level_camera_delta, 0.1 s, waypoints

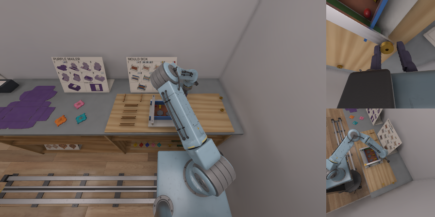R 178 648 598, 0 100 0, -71 0 71, 33. Base. Head 0 54. Camera 741, 0 81 59, 100 0 0

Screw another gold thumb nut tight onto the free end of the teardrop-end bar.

R501501499500498500500 B500500500 E498500
